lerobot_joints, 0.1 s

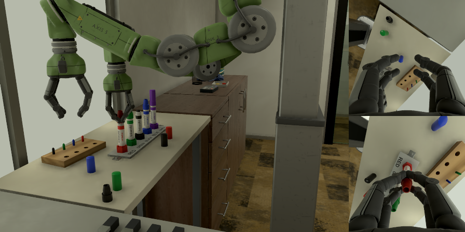R joints -34 -5 50 70 116 153 121, 432 37 126, 0 0 -100, 87 49 -1, 0, tips 19 -7 146, 18 4 146, -18 7 147, -18 -4 146. L joints 11 -29 88 58 73 -163 -88, 444 270 204, 0 0 -100, 87 50 0, 31, tips 19 23 147, 18 -24 146, -18 -24 146, -18 24 147. Torso joints 781. Base. Camera -81 947 398, 32 -91 -25, -94 -33 -2
{"right_j1.pos": -33.8, "right_j2.pos": -4.9, "right_j3.pos": 49.7, "right_j4.pos": 69.5, "right_j5.pos": 115.9, "right_j6.pos": 152.5, "right_j7.pos": 120.7, "right_grip.pos": 0, "right_thumb_x.pos": 18.5, "right_thumb_y.pos": -6.8, "right_thumb_z.pos": 146.3, "right_index_x.pos": 18.4, "right_index_y.pos": 3.8, "right_index_z.pos": 146.3, "right_middle_x.pos": -18.4, "right_middle_y.pos": 6.6, "right_middle_z.pos": 146.7, "right_ring_x.pos": -18.4, "right_ring_y.pos": -4.1, "right_ring_z.pos": 146.3, "left_j1.pos": 11.1, "left_j2.pos": -28.7, "left_j3.pos": 88.5, "left_j4.pos": 58.2, "left_j5.pos": 73.3, "left_j6.pos": -162.9, "left_j7.pos": -88.0, "left_grip.pos": 25, "left_thumb_x.pos": 18.8, "left_thumb_y.pos": 23.5, "left_thumb_z.pos": 146.7, "left_index_x.pos": 18.4, "left_index_y.pos": -23.8, "left_index_z.pos": 146.5, "left_middle_x.pos": -18.4, "left_middle_y.pos": -23.8, "left_middle_z.pos": 146.4, "left_ring_x.pos": -18.4, "left_ring_y.pos": 23.8, "left_ring_z.pos": 146.5, "t1.pos": 780.8, "forward.pos": 0.0, "left.pos": 0.0, "turn_left.pos": 0.0}

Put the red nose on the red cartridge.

{"right_j1.pos": -34.0, "right_j2.pos": -2.2, "right_j3.pos": 43.6, "right_j4.pos": 74.5, "right_j5.pos": 111.7, "right_j6.pos": 156.9, "right_j7.pos": 143.5, "right_grip.pos": 0, "right_thumb_x.pos": 18.5, "right_thumb_y.pos": 4.3, "right_thumb_z.pos": 141.1, "right_index_x.pos": 18.4, "right_index_y.pos": -13.1, "right_index_z.pos": 137.4, "right_middle_x.pos": -18.4, "right_middle_y.pos": -10.7, "right_middle_z.pos": 138.3, "right_ring_x.pos": -18.4, "right_ring_y.pos": 12.2, "right_ring_z.pos": 138.0, "left_j1.pos": 11.1, "left_j2.pos": -28.7, "left_j3.pos": 88.5, "left_j4.pos": 58.1, "left_j5.pos": 73.3, "left_j6.pos": -162.9, "left_j7.pos": -88.0, "left_grip.pos": 25, "left_thumb_x.pos": 18.8, "left_thumb_y.pos": 24.2, "left_thumb_z.pos": 146.1, "left_index_x.pos": 18.4, "left_index_y.pos": -24.6, "left_index_z.pos": 146.3, "left_middle_x.pos": -18.4, "left_middle_y.pos": -23.7, "left_middle_z.pos": 146.5, "left_ring_x.pos": -18.4, "left_ring_y.pos": 23.6, "left_ring_z.pos": 146.6, "t1.pos": 780.7, "forward.pos": 0.2, "left.pos": -0.1, "turn_left.pos": 0.0}
